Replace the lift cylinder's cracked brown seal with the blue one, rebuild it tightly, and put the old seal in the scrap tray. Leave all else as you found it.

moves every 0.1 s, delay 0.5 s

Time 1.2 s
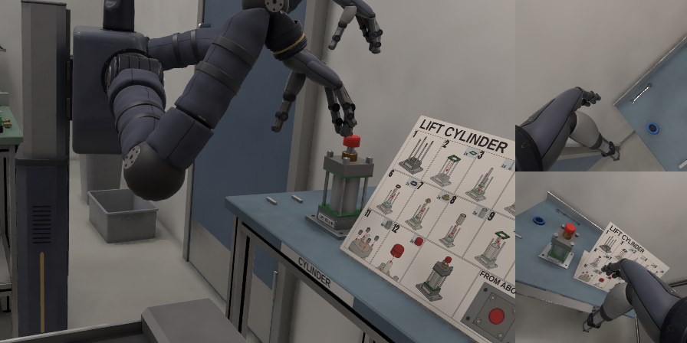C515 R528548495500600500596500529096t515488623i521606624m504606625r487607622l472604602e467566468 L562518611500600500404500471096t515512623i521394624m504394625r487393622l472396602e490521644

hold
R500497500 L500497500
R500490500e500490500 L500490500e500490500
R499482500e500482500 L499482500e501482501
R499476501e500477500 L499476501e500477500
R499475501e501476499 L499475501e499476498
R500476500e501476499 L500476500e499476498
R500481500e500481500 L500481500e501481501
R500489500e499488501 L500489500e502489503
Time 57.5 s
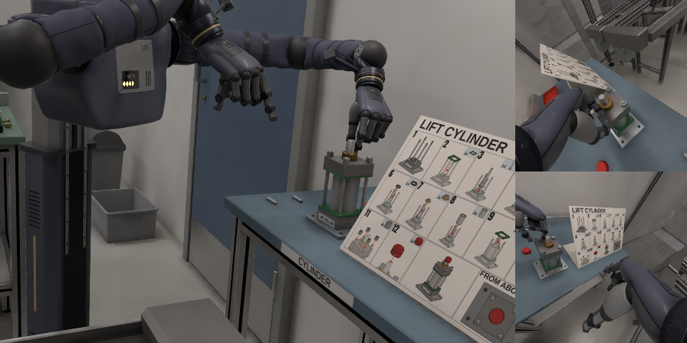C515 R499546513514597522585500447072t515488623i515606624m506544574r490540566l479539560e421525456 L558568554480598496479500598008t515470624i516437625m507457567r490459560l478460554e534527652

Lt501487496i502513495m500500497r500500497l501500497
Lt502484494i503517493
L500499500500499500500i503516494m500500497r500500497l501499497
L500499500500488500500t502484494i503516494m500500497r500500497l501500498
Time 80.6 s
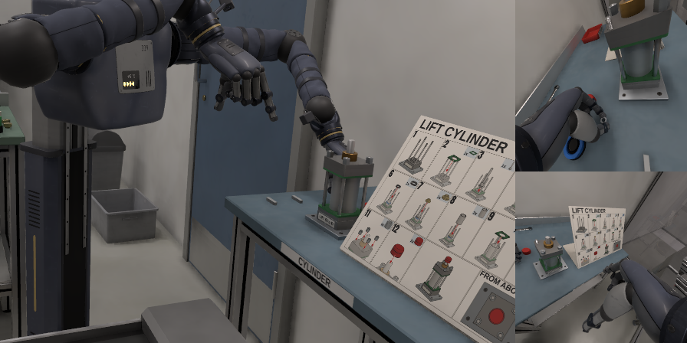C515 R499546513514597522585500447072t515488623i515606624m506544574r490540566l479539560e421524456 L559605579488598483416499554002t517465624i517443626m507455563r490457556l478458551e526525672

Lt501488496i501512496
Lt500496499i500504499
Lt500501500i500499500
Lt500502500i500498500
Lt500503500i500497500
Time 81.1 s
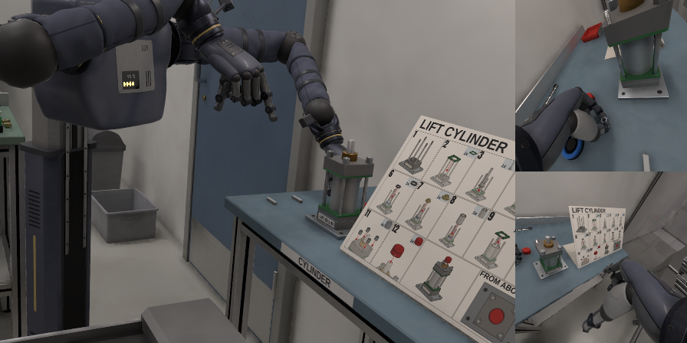C515 R499546513514597522585500447072t515488623i515606624m506544574r490540566l479539560e421524456 L559606579488598483416500554002t517465624i517443626m507455563r490457556l478458551e526525672

Lt500504500i500496500
Lt499505500i499494500m500502503r500502503l500502504
Lm500501504r500501503l500501503
Lt499502500m499500506r500502506l501502506
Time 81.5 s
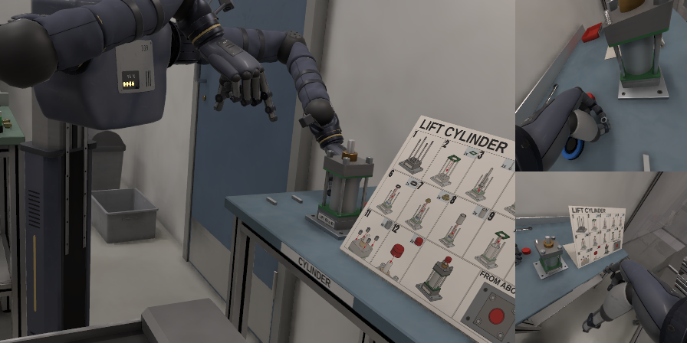C515 R499546513514597522585500447072t515488623i515606624m506544574r490540566l479539560e421524456 L559606579488598483416500554004t517466624i516441626m507455563r490457556l478458551e526525672

Lm499500504r500501504l501501503
L500499500t499500500m500502505
L500493500i500501499m500502504r500500502l500500502
L500487500m500500505r500500502
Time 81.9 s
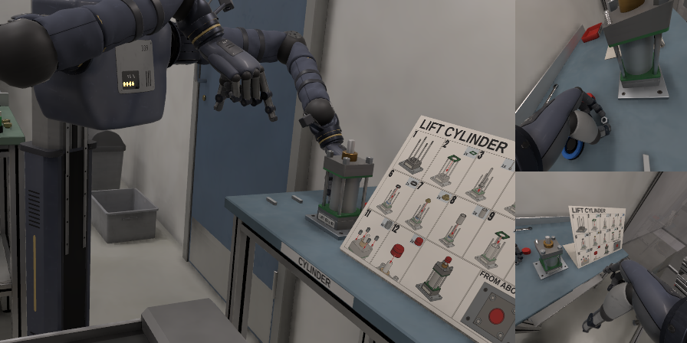C515 R499546513514597522585500447072t515488623i515606624m506544574r490540566l479539560e421524456 L559606579488598483416500554009t517470624i516437626m507455563r490457557l478459551e526525672

L499485500m500500502r500500502
L499486500m500499502r500500502l501500502
L500489500
L500494500
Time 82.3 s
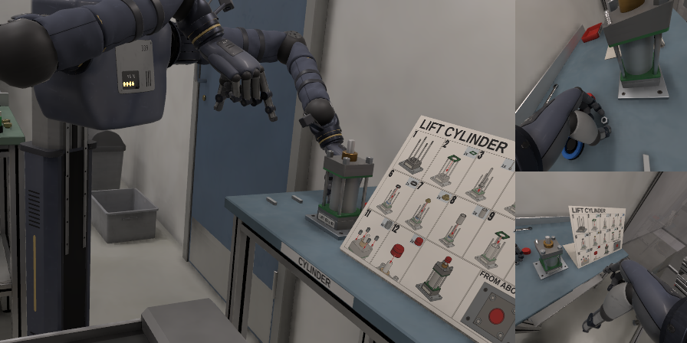C515 R499546513514597522585500447072t515488623i515606624m506544574r490540566l479539560e421524456 L559606578488598483416500554012t516472624i515433626m506457569r490459562l478461556e526525672

Lr500501501
hold
hold
L500487500t500497500i500501500
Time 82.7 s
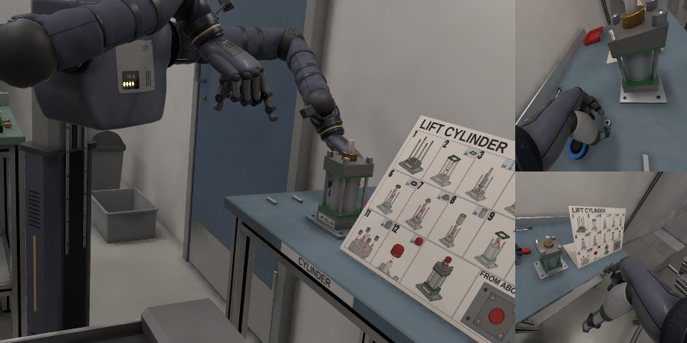C515 R499546513514597522585500447072t515488623i515606624m506544574r490540566l479539560e421524456 L559599578489598483416500554012t515472624i516434625m506457574r490459565l479461559e525523673

L501472499500501499500t500492498i500506498m500500498r500500498l500500499
L502461495500509499500t500497500i500502500m500499500r500499500l500501500e497482502
L502458490501518498500t500502501i500499501m500500501l500500501e498478499
L504464485502526497500t500505501r500500501l500500501
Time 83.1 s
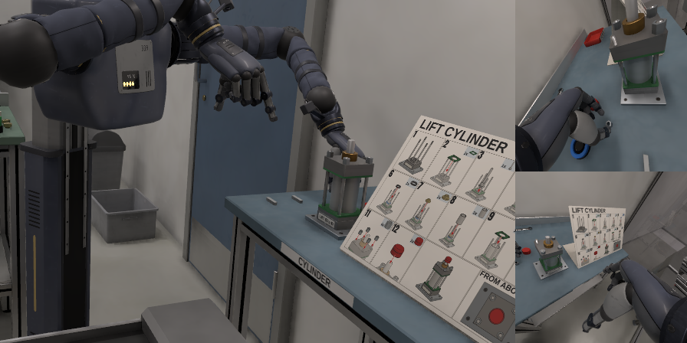C515 R499546513514597522585500447072t515488623i515606624m506544574r490540566l479539560e421524456 L559599578488598483416500554012t515472624i516434625m506457574r490460566l479461560e525522674

L505474482503532497500
L506479481502534496500
L505481481501535496500
L504481481501536496500
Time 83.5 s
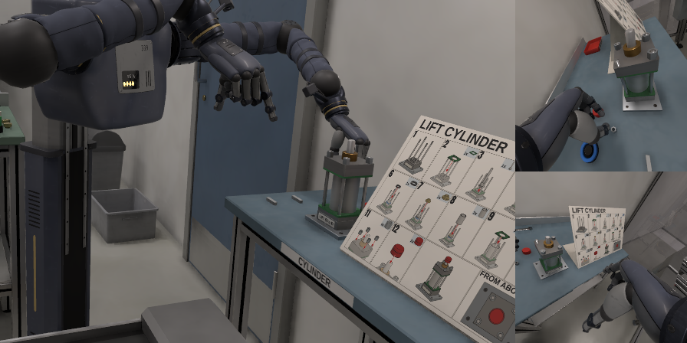C515 R499546513514597522585500447072t515488623i515606624m506544574r490540566l479539560e421524456 L559586577488598484421501562006t515467624i516437625m506456573r490460565l479461559e524518675

L504481481501537495500
L505481480500538495500i499500500
L505480480499538495500e509501458
L505480481499537495500e507498453
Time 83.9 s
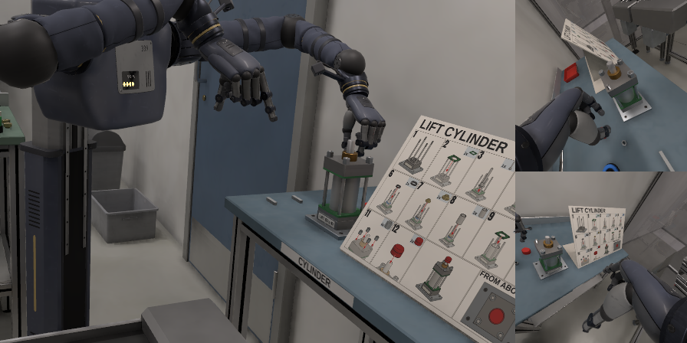C515 R499546513514597522585500447072t515488623i515606624m506544574r490540566l479539560e421524456 L562574570488599493458501591011t515472624i516435626m506457575r490460566l478461560e527514669

L505480482498537495500e504497449
L503483484498533496500
L503486487499526497500
L503491491500518498500
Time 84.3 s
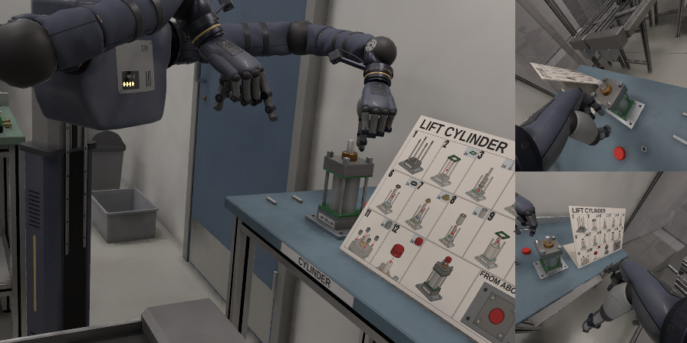C515 R499546513514597522585500447072t515488623i515606624m506544574r490540566l479539560e421524456 L565565561494600500520501598011t515472624i515434626m506457575r490460566l478461560e533517650

L502494495500510498500
L501497499500504499500
hold
hold
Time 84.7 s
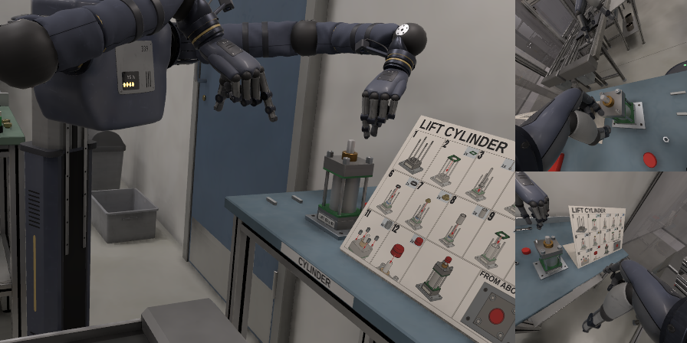C515 R499546512514597522585500447072t515488623i515606624m506544574r490540566l479539560e421524456 L567557554500600499563501578011t515472624i515434626m506457575r490460566l478461560e535516630

hold
hold
hold
B500500497
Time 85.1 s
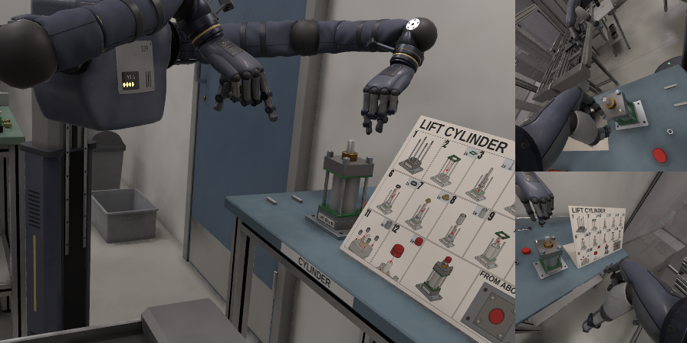C515 R499546513514597522585500447072t515488623i515606624m506544574r490540566l479539560e421524456 L568555552501600499570501571011t515472624i515434626m506457575r490460566l478461560e534515624

B500500488
B500500475
L498500498500501499500 B500500471
R498500498 L498500497 B500500480
R499500500 L500499500500500500500
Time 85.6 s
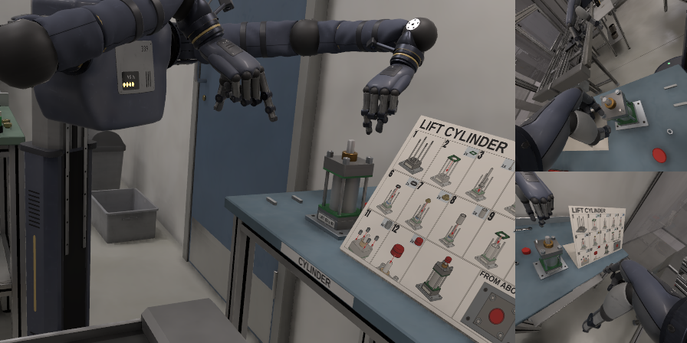C515 R499546513514597522585500447072t515488623i515606624m506544574r490540566l479539560e421524456 L568556552501600499570500571011t515472624i515434626m506457575r490460566l478461560e534515624

hold
hold
hold
hold
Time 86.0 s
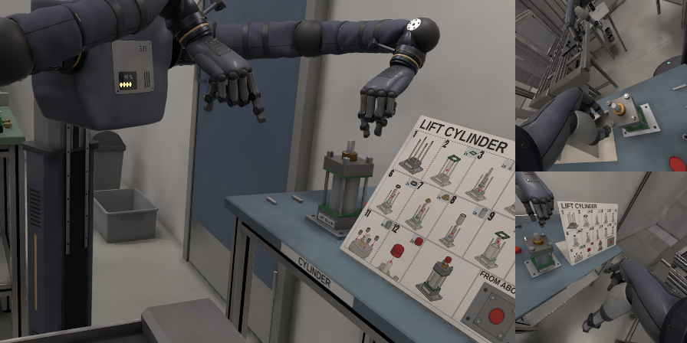C515 R493547506516597521581500441072t515488623i515606624m506544574r490540566l479539560e411524456 L564556540502600499576500565011t515472624i515434626m506457575r490460566l478461560e536515615

hold
hold
hold
L500502500499506500500
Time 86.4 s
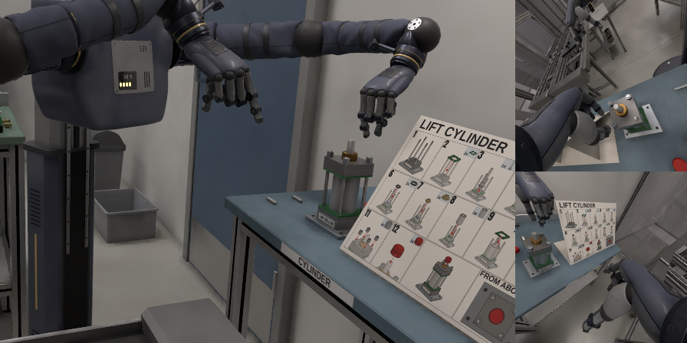C515 R493546507515597521581500441072t515488623i515606624m506544574r490540566l479539560e411525456 L565556542501600498575500566011t515472624i515434626m506457575r490460566l478461560e536515615

L500505499499512499500
L499508498499518499500
L500509499498521499500
L500512500499517499500
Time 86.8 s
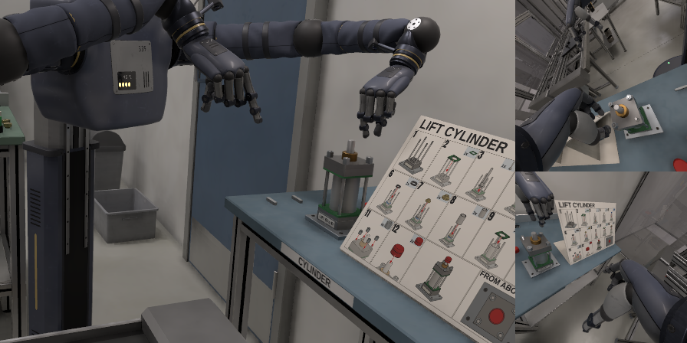C515 R493546507515597521581500441072t515488623i515606624m506544574r490540566l479539560e411525456 L564556541501600498575500566011t515472624i515434626m506457575r490460566l478461560e536515615

L500514500499511499500
L500511500
L500506501500502500500
L500502500
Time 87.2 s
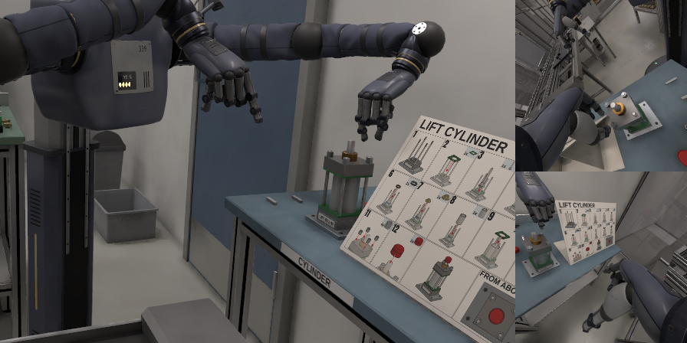C515 R493547507515597521581500441072t515488623i515606624m506544574r490540566l479539560e411524456 L564558541502600496587501549011t515472624i515434626m506457575r490460566l478461560e535517610

hold
hold
hold
hold
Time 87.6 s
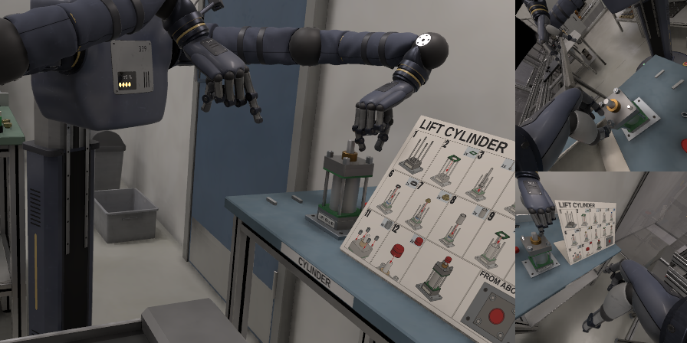C515 R493547507515597521581500441072t515488623i515606624m506544574r490540566l479539560e411524456 L564563541502600494593500536011t515472624i515434626m506457575r490460566l478461560e533520603

L500504501
L500508501
L500510501
L501509500
L501507500
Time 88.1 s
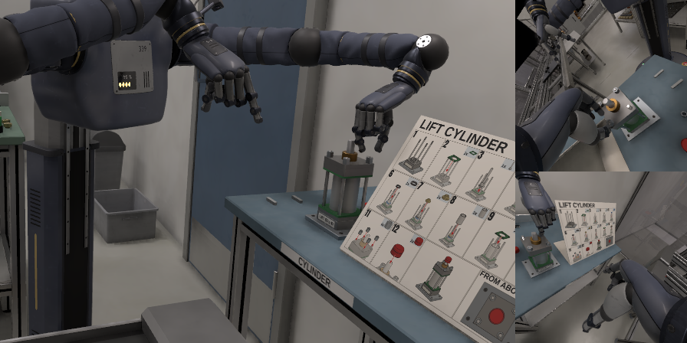C515 R493547507515597521581500441072t515488623i515606624m506544574r490540566l479539560e411525456 L564563541502600495594500535011t515472624i515434626m506457575r490460566l478461560e533520602

L500504500
L500502500
hold
hold
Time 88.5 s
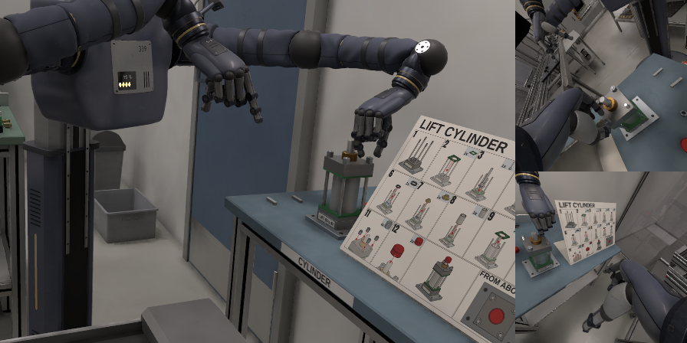C515 R493547507515597521581500441072t515488623i515606624m506544574r490540566l479539560e411525456 L565567541502600495594500535011t515472624i515434626m506457575r490460566l478461560e534522603

Lt500496500i501506500
Lt500495500
Lt500495500i501507500
Lt500496500i501507500
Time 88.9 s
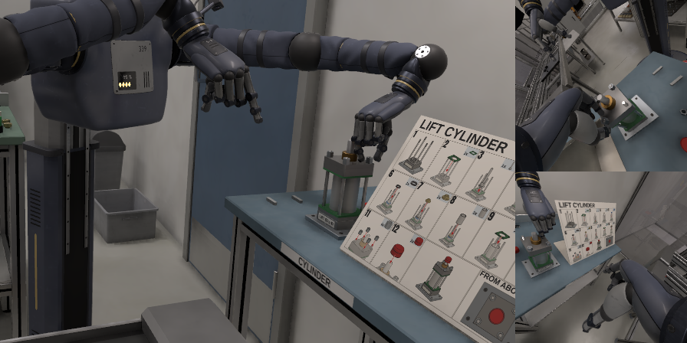C515 R493547507515597521581500441072t515488623i515606624m506544574r490540566l479539560e411525456 L565568541502600495593500535011t515472624i515434626m506457575r490460566l478461560e533523603

Lt499500500i500502500
Lt500495498i501507497m500500499r500500499l500500499
Lt501489496i502512495m500500497r500500497l501500497
Lt502484495i503516494
L500500501500497500500m500500497r500500497l501499497
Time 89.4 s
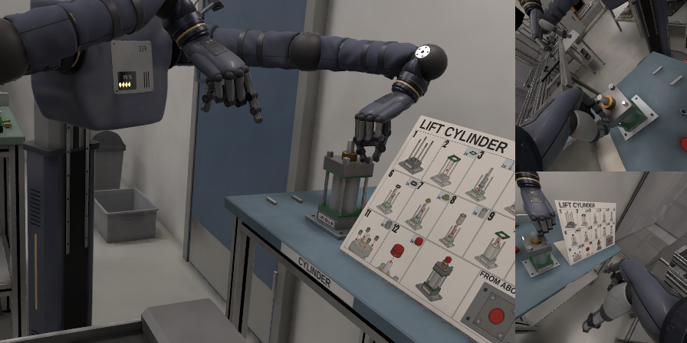C515 R493547507515597521581500441072t515488623i515606624m506544574r490540566l479539560e411525456 L565568541502600495594500535004t515468625i516440626m506457575r490460566l478461560e533523603

L500500501500482500500t501485495i502516494m500500497r500500497l501499497e511496529
L500500501500466500500t501484495m500500497
L500499501499455499500t502484494i502516493m500500497r500500497l500500498
L501499500499448499500m500500497l500500498e508492561
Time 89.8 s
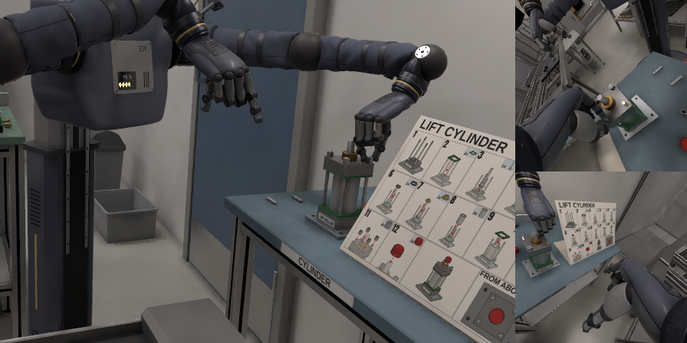C515 R493547507515597521581500441072t515488623i515606624m506544574r490540566l479539560e411525456 L565568541502600495594500535002t515466624i517442625m506457572r490460564l479461558e534523603

L502499499499448500500t502485495m500500497r500499497l500500498
L502499499499451502500t502487496i501517494m500500497l500499498e498479537
L502499500499454503500
L503499500499457504500m500499497r500499498l500499499e494471514
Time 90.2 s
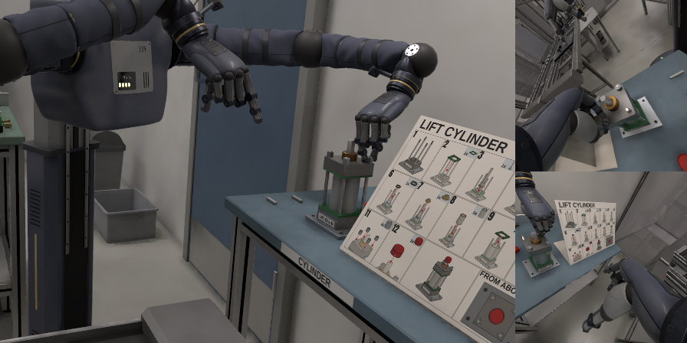C515 R493546507515597521581500441072t515488623i515606624m506544574r490540566l479539560e411525456 L564568541505600497570499572000t515465624i517443625m507457569r490460561l479460555e538522622

L504500501499459506500
L504500502498460507500e493471500
L504500503497461506500i503517493m500499499r499499499l500499499e492472497
L503500503497462505500e496486498
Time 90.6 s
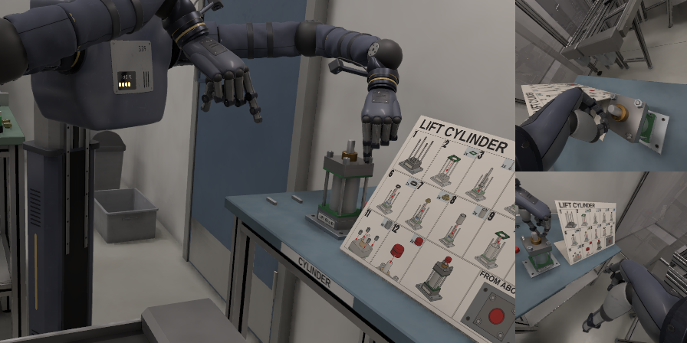C515 R493546506515597521581500441072t515488623i515606624m506544574r490540566l479539560e411524456 L564568541503600500503500600000t516464624i517443626m507456565r490459558l479459552e537513638

L502500503497466505500e501503499
L503500503498479503500
L503500503500492500500
hold
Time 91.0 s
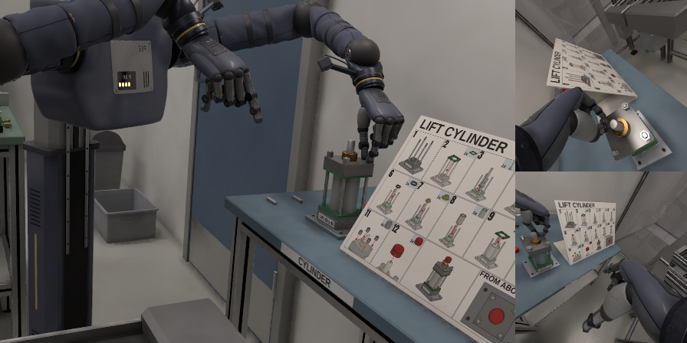C515 R493546506515597521581500441072t515488623i515606624m506544574r490540566l479539560e411524456 L564568540495600497453501588000t516464624i516443626m507455563r490458556l478459552e535504639

hold
hold
L502498503502511498500t500491497i501511496
L501497503504524496500t500497499i500503499
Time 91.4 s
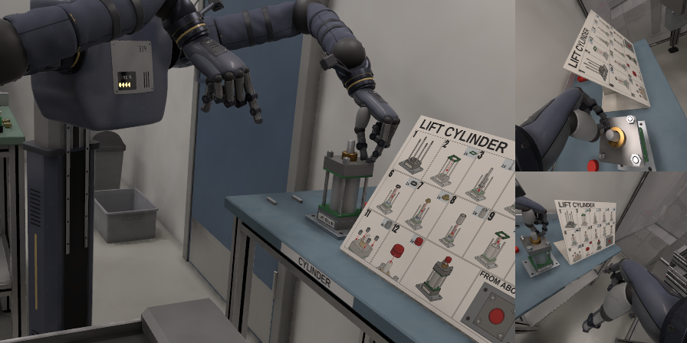C515 R493547506515597521581500441072t515488623i515606624m506544574r490540566l479539560e411525456 L564568540492599489423500563000t517463624i517444626m507455563r490458556l478458551e534502639

L501497503504533495500t500501500i500499500
L501496502503537494500t499503500i500499500
L501496501502541492500t499504500i500499499e508535501
L500498500502544491500t499504500i500499499e508547498
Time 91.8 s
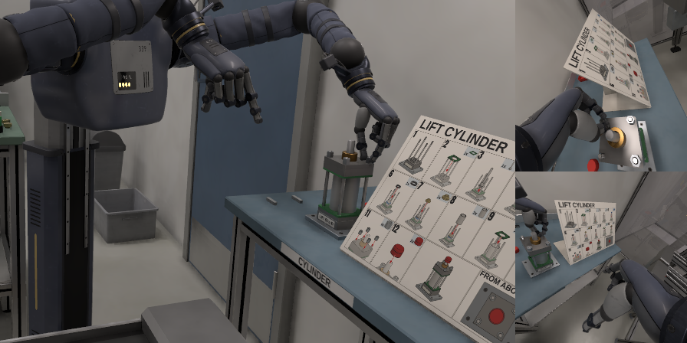C515 R493547506515597521581500441072t515488623i515606624m506544574r490540566l479539560e411525456 L564568540492599491427500568000t517463624i517443626m507455563r490458556l478458551e534502639

L500501501501545493500t500502500e506543489
L500501501500547496500i500498500
L500501501499548498500
L500501500500549499500
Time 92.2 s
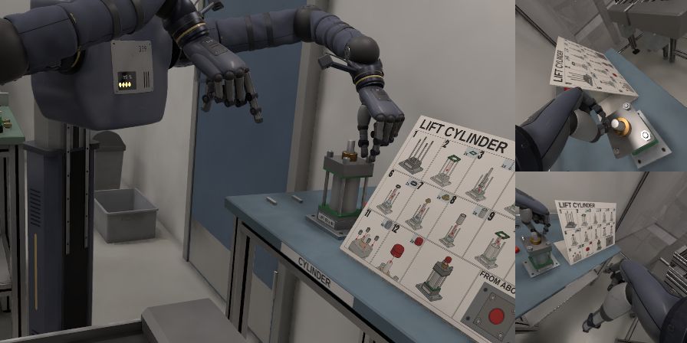C515 R493546507515597521581500441072t515488623i515606624m506544574r490540566l479539560e411524456 L564567541499600499472501596004t517466624i517440626m507455562r490458556l478458551e536512640

L500502500500549500500
Re500500501 L500504499501546501500t499500500i499499500m500501503r500501502l500501501e490496441
L501504499501542500500t499501501m500501506r501503503l501502505e484491437
L500500500501528499500t498502501m500501504r500501506l500501503
